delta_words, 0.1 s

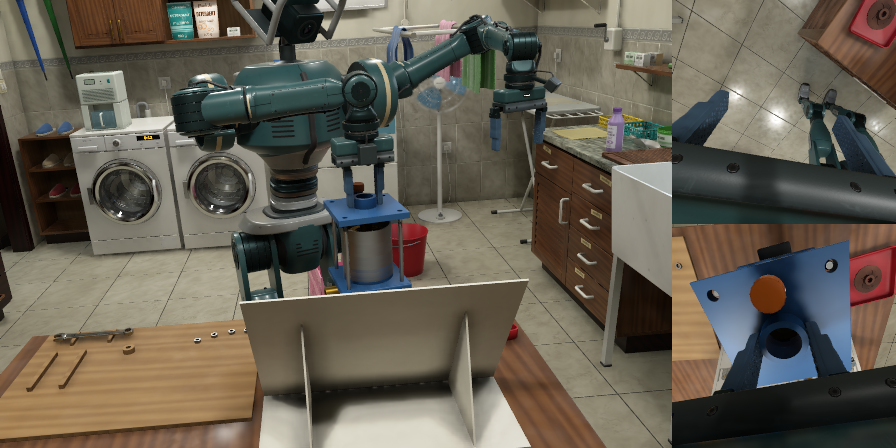R 34 335 1107, 0 100 0, 97 0 22, 46. L 397 295 1357, 0 100 0, -91 0 -41, 110. Base. Camera 1463, -2 33 95, 100 6 0

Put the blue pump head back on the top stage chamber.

R down 3 away 1 close 10 L away 1 B500500500
